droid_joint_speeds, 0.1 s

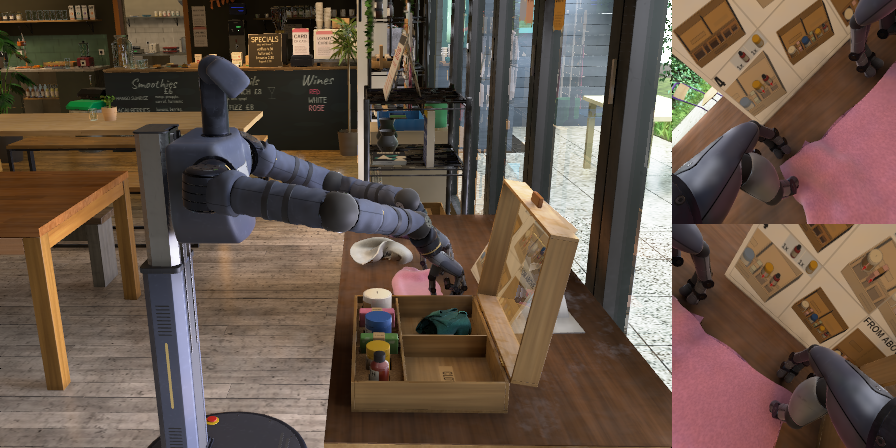R joints 85 19 -107 72 65 -52 58, 655 -65 20, -12 -2 -99, 98 14 -13, 34, tips 15 22 124, 24 71 126, 6 71 125, -10 40 66, -21 39 60. L joints 60 29 -67 80 43 -69 43, 646 141 18, -10 1 -99, -99 10 11, 34, tips 15 -22 124, 24 -71 125, 6 -71 125, -10 -40 66, -21 -39 60. Torso joints 678. Base. Camera 470 -1740 743, -6 95 -30, 100 6 -2

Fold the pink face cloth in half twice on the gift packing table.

[0.01, 0.05, 0.00, 0.09, -0.03, -0.01, 0.05, 0.76, 0.000, 0.000, 0.000, 0.000, 0.000, 0.000, 0.000, 0.000, 0.000, 0.000, 0.000, 0.000, 0.000, 0.000, 0.000, 0.02, -0.01, -0.01, 0.01, 0.02, -0.09, 0.00, 0.73, 0.000, 0.000, 0.000, 0.000, 0.000, 0.000, 0.000, 0.000, 0.000, 0.000, 0.000, 0.000, 0.000, 0.000, 0.000, 0.000, 0.000, 0.000, 0.00]
